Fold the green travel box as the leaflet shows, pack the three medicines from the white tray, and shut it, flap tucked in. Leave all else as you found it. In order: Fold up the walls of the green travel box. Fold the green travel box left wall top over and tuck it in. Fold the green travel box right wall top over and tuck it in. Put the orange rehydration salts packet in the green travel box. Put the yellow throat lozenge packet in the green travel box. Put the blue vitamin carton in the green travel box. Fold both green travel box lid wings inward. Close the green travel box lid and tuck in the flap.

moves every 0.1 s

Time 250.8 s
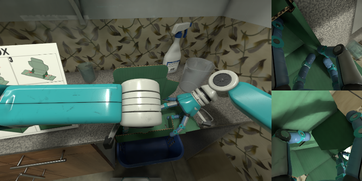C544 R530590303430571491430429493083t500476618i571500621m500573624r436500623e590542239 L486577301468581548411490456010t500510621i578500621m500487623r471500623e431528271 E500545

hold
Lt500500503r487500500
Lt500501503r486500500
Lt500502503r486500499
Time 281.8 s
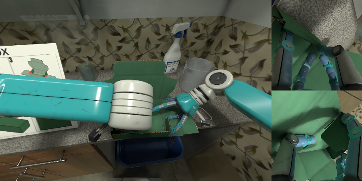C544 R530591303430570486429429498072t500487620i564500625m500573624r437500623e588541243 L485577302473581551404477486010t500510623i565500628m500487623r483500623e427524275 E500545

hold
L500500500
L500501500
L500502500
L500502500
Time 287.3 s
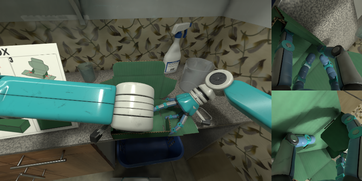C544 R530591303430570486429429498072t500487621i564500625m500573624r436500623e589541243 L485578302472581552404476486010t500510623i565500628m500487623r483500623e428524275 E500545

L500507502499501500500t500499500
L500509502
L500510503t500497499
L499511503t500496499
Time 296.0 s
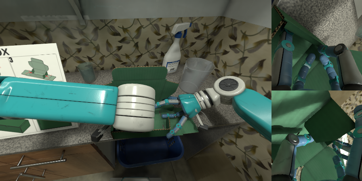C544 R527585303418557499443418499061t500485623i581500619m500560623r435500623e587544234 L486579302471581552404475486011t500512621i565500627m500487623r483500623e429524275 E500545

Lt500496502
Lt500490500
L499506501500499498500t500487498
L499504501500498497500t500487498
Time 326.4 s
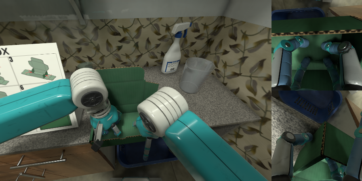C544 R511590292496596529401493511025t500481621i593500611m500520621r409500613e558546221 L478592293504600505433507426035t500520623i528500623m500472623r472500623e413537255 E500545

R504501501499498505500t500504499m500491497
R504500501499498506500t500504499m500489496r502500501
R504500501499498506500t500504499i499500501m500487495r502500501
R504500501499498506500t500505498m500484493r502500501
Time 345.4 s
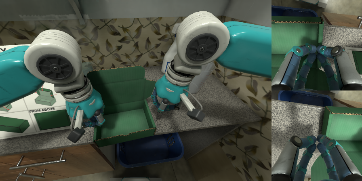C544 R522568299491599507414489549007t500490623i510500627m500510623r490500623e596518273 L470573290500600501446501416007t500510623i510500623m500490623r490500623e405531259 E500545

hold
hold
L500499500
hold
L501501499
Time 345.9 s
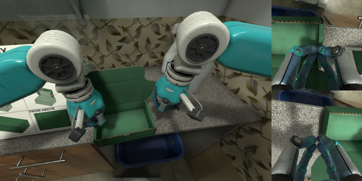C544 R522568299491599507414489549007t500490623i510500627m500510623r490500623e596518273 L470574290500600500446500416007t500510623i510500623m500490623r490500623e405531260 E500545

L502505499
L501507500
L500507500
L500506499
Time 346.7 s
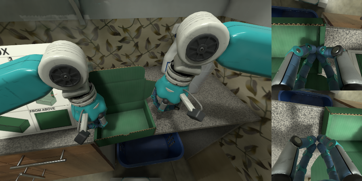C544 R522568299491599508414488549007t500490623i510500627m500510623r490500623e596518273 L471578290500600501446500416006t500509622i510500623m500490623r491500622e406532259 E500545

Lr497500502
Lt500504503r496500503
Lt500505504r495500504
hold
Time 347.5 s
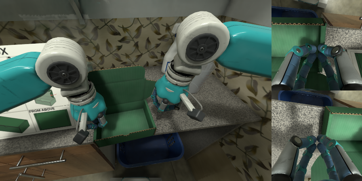C544 R522568299491599507414489549007t500490623i510500627m500510623r490500623e596518273 L471576290500600500446500416009t500512625i510500623m500490623r488500625e406532259 E500545

L499478499e496492508
L500484498e496492509
L500493500
L500498500
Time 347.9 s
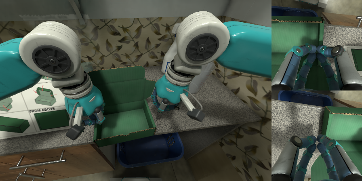C544 R522568299491599507414489549007t500490623i510500627m500510623r490500623e596518273 L471571290500600500446500416007t500510623i510500623m500490623r490500623e405529262 E500545

hold
hold
hold
L491488495505503500500e484489504
L481478491509507501500e471482504
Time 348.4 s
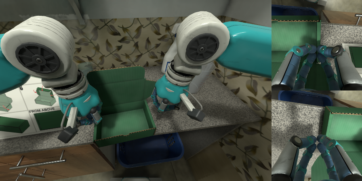C544 R522568299491599507414489549007t500490623i510500627m500510623r490500623e596518273 L468567289500600506443505418007t500510623i510500623m500490623r490500623e402528263 E500545

L474479488512509502500e467484496
L471485486514510502500
L470487485515511502500
L471488486514510502500
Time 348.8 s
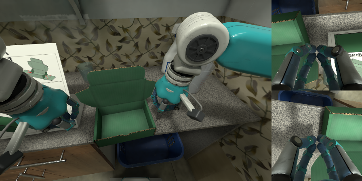C544 R522569299491599507414489549007t500490623i510500627m500510623r490500623e596518273 L455561284500596527431519431007t500510623i510500623m500490623r490500623e386521258 E500545

L482493491509506501500
L495497497
hold
hold
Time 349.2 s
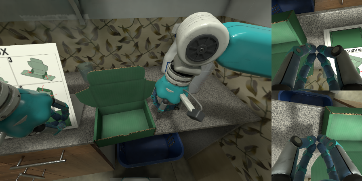C544 R522569299491599507414489549007t500490623i510500627m500510623r490500623e596518273 L452560283501595532428523434007t500510623i510500623m500490623r490500623e381518255 E500545

hold
R499499498
R499499497501499501500e501506495
R498498495503497503500e501513487
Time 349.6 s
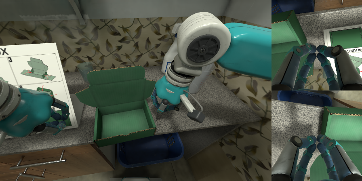C544 R522568299490599508414488549007t500490623i510500627m500510623r490500623e596519272 L452560283501595532428522434007t500510623i510500623m500490623r490500623e381518255 E500545

R498497493505496504500e501519479
R499497492507496504500e501523473
R502496492508497504500e500527466
R507494493509499503500e499528460
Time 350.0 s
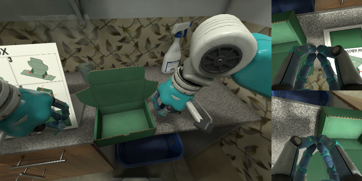C544 R522567296483597518412477542007t500490623i510500627m500510623r490500623e596529260 L452560283501595532428522434007t500510623i510500623m500490623r490500623e381518255 E500545

R514493494510502502500e499527455
R521492495511504500500e498524452
R528493495510506498500e497521451
R533494494508507496500e496517452
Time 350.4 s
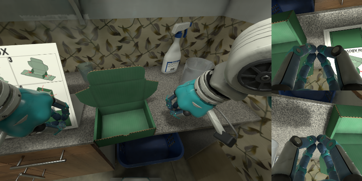C544 R532564294485593533415471544007t500490623i510500627m500510623r490500623e595540240 L452560283501595532428522434007t500510623i510500623m500490623r490500623e381518255 E500545

R537495493506508494500e496513455
R535495491505508494500e496509460
R531497491504508494500e496506467
R524498492502506495500e497503476
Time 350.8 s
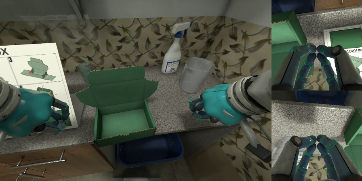C544 R547563291498592540418475552007t500490623i510500627m500510623r490500623e593544222 L452560283501595532428522434007t500510623i510500623m500490623r490500623e381518255 E500545

R515498495501504497500e498502486
R506498498e499501494
R501499499
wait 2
E505498
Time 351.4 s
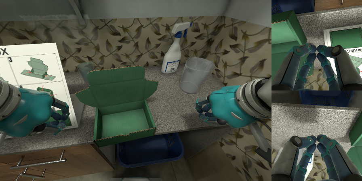C544 R550562290500591541419476554007t500490623i510500627m500510623r490500623e593544218 L452560283501595532428523434007t500510623i510500623m500490623r490500623e381518255 E500545

E524490
E554477
E588462
E617450
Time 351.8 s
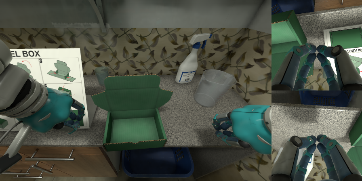C540 R560564278508591540431476568007t500490623i510500627m500510623r490500623e589546200 L463561290507595531417522449007t500510623i510500623m500490623r490500623e388520276 E511540

E634442
E637441
E626446
E603456
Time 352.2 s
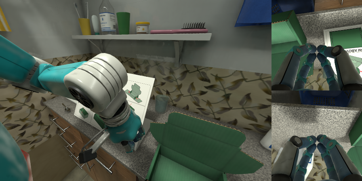C525 R578570236529591529479476595007t500490623i510500627m500510623r490500623e559552155 L503567299522595522403522502007t500510623i510500623m500490623r490500623e432525328 E544526

E569470
hold
hold
hold
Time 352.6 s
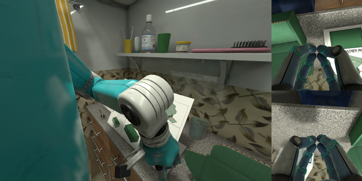C520 R578572217534591522502476597007t500490623i510500627m500510623r490500623e541554143 L519569296527595516406522525007t500510623i510500623m500490623r490500623e457528341 E558520

hold
hold
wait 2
E490505
E466516
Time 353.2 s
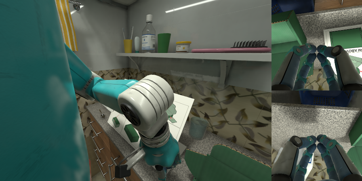C520 R578572219534591522500476597007t500490623i510500627m500510623r490500623e542554144 L518569296527595517405522523007t500510623i510500623m500490623r490500623e455528340 E557521

E433532
E402547
E382557
E377559
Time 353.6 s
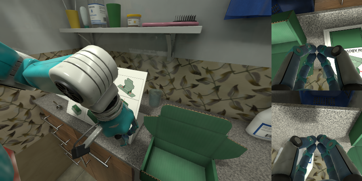C532 R575567251522591534461476589007t500490623i510500627m500510623r490500623e572549168 L488564298518595526404522483007t500510623i510500623m500490623r490500623e413523313 E533532

E389553
E416540
hold
hold
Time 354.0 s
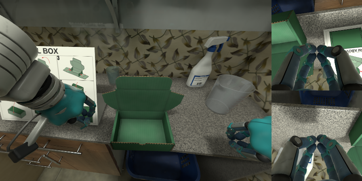C541 R562564277509591540433476570007t500490623i510500627m500510623r490500623e588546198 L465561291508595531416522451007t500510623i510500623m500490623r490500623e389519280 E513542

hold
hold
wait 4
B500500499
B500500498
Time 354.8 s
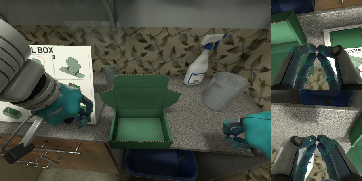C541 R561563278509591540432476569007t500490623i510500627m500510623r490500623e588545199 L464561291507595531416522450007t500510623i510500623m500490623r490500623e389519279 E512542

hold
B499500497
B499500496
B499500494
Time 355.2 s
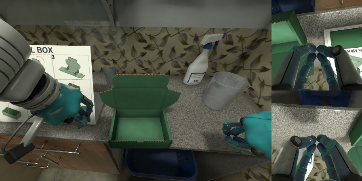C541 R561563278509591540432476569007t500490623i510500627m500510623r490500623e588545199 L464561291507595531416522450007t500510623i510500623m500490623r490500623e389519279 E512542

B499500492
B499500491
B498499490
B497499489
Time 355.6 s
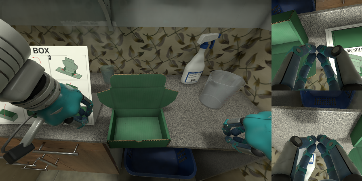C542 R561563277509591540432476569007t500490623i510500627m500510623r490500623e588545199 L464561291507595531416522450007t500510623i510500623m500490623r490500623e389519278 E512542

B497498487
B498498486
B497498485
B497497484
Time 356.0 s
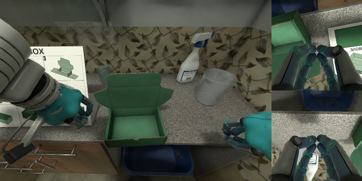C542 R561563277509591540432476569007t500490623i510500627m500510623r490500623e588545199 L464561291507595531416522450007t500510623i510500623m500490623r490500623e389519278 E512542

B497497482
B496496481
B496496480
B496495479
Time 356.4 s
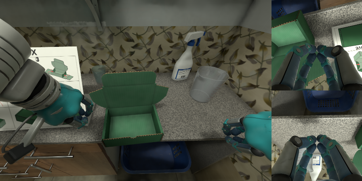C541 R561563278509591540432476569007t500490623i510500627m500510623r490500623e588545199 L464561291507595531416522450007t500510623i510500623m500490623r490500623e389519279 E512542

R500499499 B496494479
B496494477
B497494476
B497493477
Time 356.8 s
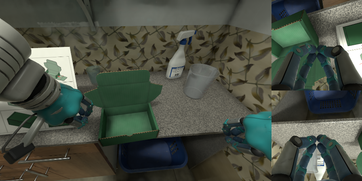C541 R561563277509591540432476569007t500490623i510500627m500510623r490500623e588545198 L464561291507595531416522450007t500510623i510500623m500490623r490500623e389519279 E512542

B497492479
B498492477
B498492478
B499491481
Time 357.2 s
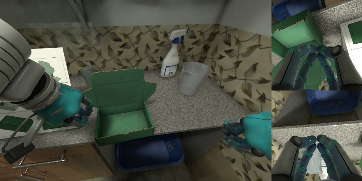C541 R561564277509591540432476569007t500490623i510500627m500510623r490500623e588545199 L464561291507595531416522450007t500510623i510500623m500490623r490500623e389519279 E512542

B499491481
B499490484
B500490483
B501489485
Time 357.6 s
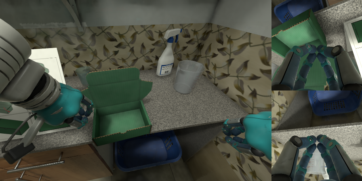C541 R561563277509591540432476569007t500490623i510500627m500510623r490500623e588545199 L464561291507595531416522450007t500510623i510500623m500490623r490500623e389519279 E512542

B502489488
B502488490
B502488494
hold
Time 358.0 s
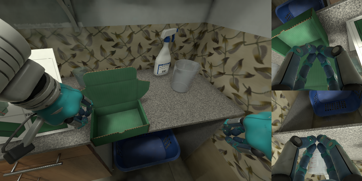C542 R561563277509591540432476569007t500490623i510500627m500510623r490500623e588545199 L464561291507595531416522450007t500510623i510500623m500490623r490500623e389519278 E512542

hold
B503488498
hold
B503487498
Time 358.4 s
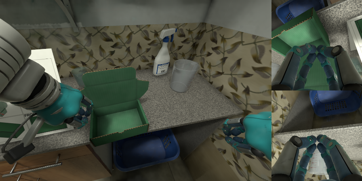C541 R561563277509591540432476569007t500490623i510500627m500510623r490500623e588545199 L464561291507595531416522450007t500510623i510500623m500490623r490500623e389519279 E512542

B502487498
B502487497
B503487495
B503487495
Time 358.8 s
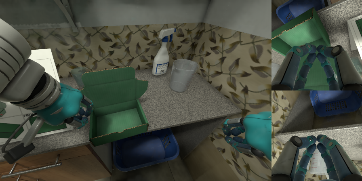C541 R561563277509591540432476569007t500490623i510500627m500510623r490500623e588545199 L464561291507595531416522450007t500510623i510500623m500490623r490500623e389519279 E512542

B502487496
B502487495
B502487492
B501487492
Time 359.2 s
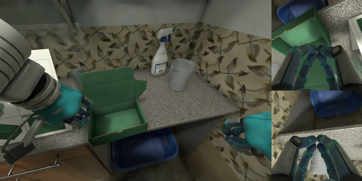C541 R561563277509591540432476569007t500490623i510500627m500510623r490500623e588545199 L464561291507595531416522450007t500510623i510500623m500490623r490500623e389519279 E512542

B501486492
B502486490
B502486489
B501486490
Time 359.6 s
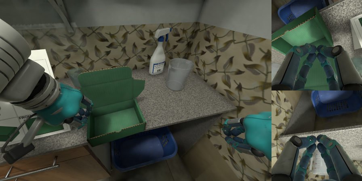C541 R561563277509591540432476569007t500490623i510500627m500510623r490500623e588545198 L464561291507595531416522450007t500510623i510500623m500490623r490500623e389519279 E512542

B501485490
B501485488
B501485488
B501485487
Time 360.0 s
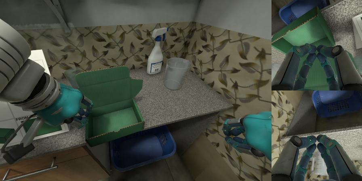C541 R561563277509591540432476569007t500490623i510500627m500510623r490500623e588545199 L464561291507595531416522450007t500510623i510500623m500490623r490500623e389519279 E512542

B501484487
B501484488
B501483488
B500483487
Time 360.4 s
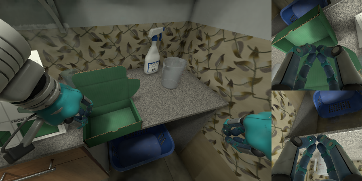C542 R561563277509591540432476569007t500490623i510500627m500510623r490500623e588545198 L464561291507595531416522450007t500510623i510500623m500490623r490500623e389519279 E512542

B500483487
B501483485
B501482486
R501499500 L501499500 B500482489
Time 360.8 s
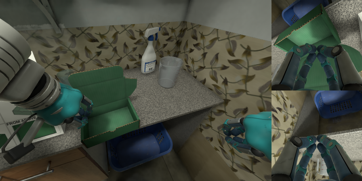C541 R561564277509591540432476569007t500490623i510500627m500510623r490500623e588545199 L464561291507595531416522450007t500510623i510500623m500490623r490500623e389519279 E512542

B500482488
B501481486
B501481487
B500481490
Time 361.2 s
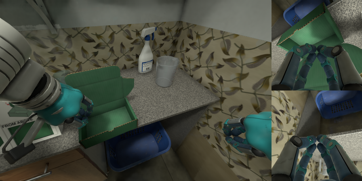C541 R562563277509591540432476569007t500490623i510500627m500510623r490500623e588545199 L465561291507595531416522450007t500510623i510500623m500490623r490500623e389519279 E512542

B500480490
B501480488
B501480489
B501479491
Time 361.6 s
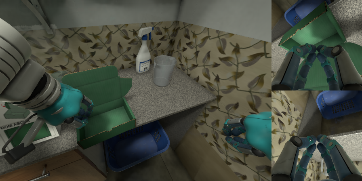C541 R562563277509591540432476569007t500490623i510500627m500510623r490500623e588545199 L465561291507595531416522450007t500510623i510500623m500490623r490500623e389519279 E512542

B501479491
B500479493
B500479493
B501479492
